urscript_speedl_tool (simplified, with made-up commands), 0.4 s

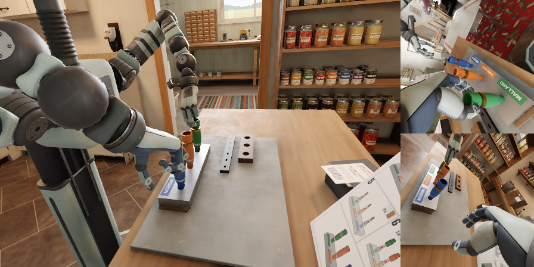R -84 243 319, 0 100 0, 74 0 67, 39, tips 13 13 104, 20 65 105, 6 65 105, -8 33 56. L -45 304 692, 25 97 0, 18 -5 98, 25, tips 11 -19 104, 21 -56 105, 5 -58 105, -9 -36 47. Base. Camera 460, -3 45 89, 100 8 0

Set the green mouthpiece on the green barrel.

right: speedl(in_tool([0.000, 0.000, 0.000, 0.00, 0.00, 0.00]), a=5)
right: rq_move(130)
right: set_thumb([0.000, 0.000, 0.000])
right: set_index([0.000, 0.000, 0.000])
right: set_middle([0.000, 0.000, 0.000])
right: set_ring([0.000, 0.000, 0.000])
left: speedl(in_tool([0.001, 0.000, 0.006, -0.02, -0.01, 0.00]), a=5)
left: rq_move(226)
left: set_thumb([0.000, 0.000, 0.000])
left: set_index([0.000, 0.000, 0.000])
left: set_middle([0.000, 0.000, 0.000])
left: set_ring([0.000, -0.003, -0.002])
set_base([0.000, 0.000, 0.000])
